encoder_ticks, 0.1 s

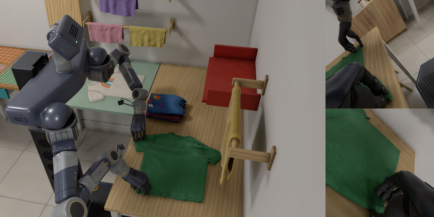R joints 63 65 -133 128 4 -72 88, 345 -150 816, 2 0 -100, 100 5 2, 31, tips 15 24 125, 21 71 126, 4 70 125, -12 70 122, -28 73 109. L joints 85 74 -128 123 90 -39 -57, 257 142 825, 1 -8 -100, -8 99 -8, 0, tips 14 -39 125, 22 -48 125, 6 -49 125, -13 -47 122, -28 -49 109. Torso joints 568. Base. Camera 591 -945 1982, -13 75 -64, 99 17 0
2768,2787,536,3507,2089,1225,3051,31,15,24,125,21,71,126,4,70,125,-12,70,122,-28,73,109,3009,2892,587,3446,3071,1603,1400,0,14,-39,125,22,-48,125,6,-49,125,-13,-47,122,-28,-49,109,568,0,0,2048

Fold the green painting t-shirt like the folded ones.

2764,2787,543,3500,2099,1230,3046,22,15,29,125,21,65,126,4,65,125,-12,65,122,-28,68,109,3010,2892,587,3446,3071,1603,1400,0,19,-74,106,19,-29,116,5,-39,120,-13,-47,122,-28,-49,109,568,0,0,2048
